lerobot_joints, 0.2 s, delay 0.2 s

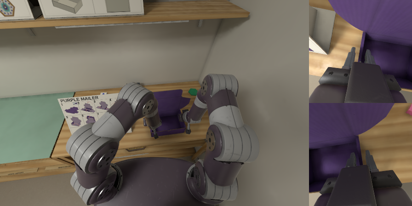R joints 3 25 42 108 -8 -28 -5, 462 -199 84, 54 3 -84, 15 -99 6, 31. L joints -36 25 45 100 68 -26 -26, 426 32 85, 51 13 -85, 15 -99 -6, 32. Torso joints 763. Base. Head 0 52. Camera 17 -1 811, 61 0 -79, 0 -100 0
{"right_j1.pos": 3.4, "right_j2.pos": 24.8, "right_j3.pos": 42.2, "right_j4.pos": 108.5, "right_j5.pos": -7.7, "right_j6.pos": -28.0, "right_j7.pos": -5.2, "right_grip.pos": 34, "left_j1.pos": -36.4, "left_j2.pos": 24.5, "left_j3.pos": 44.7, "left_j4.pos": 99.8, "left_j5.pos": 68.1, "left_j6.pos": -26.2, "left_j7.pos": -26.4, "left_grip.pos": 34, "t1.pos": 762.5, "forward.pos": 0.0, "left.pos": 0.0, "turn_left.pos": 0.0, "pan.pos": 0.0, "tilt.pos": 52.0}

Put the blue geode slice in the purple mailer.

{"right_j1.pos": 3.3, "right_j2.pos": 25.8, "right_j3.pos": 41.9, "right_j4.pos": 108.4, "right_j5.pos": -7.5, "right_j6.pos": -28.7, "right_j7.pos": -5.5, "right_grip.pos": 34, "left_j1.pos": -36.5, "left_j2.pos": 25.3, "left_j3.pos": 44.9, "left_j4.pos": 99.2, "left_j5.pos": 67.6, "left_j6.pos": -26.4, "left_j7.pos": -25.8, "left_grip.pos": 34, "t1.pos": 771.8, "forward.pos": -0.1, "left.pos": -0.1, "turn_left.pos": 0.0, "pan.pos": 0.1, "tilt.pos": 52.0}
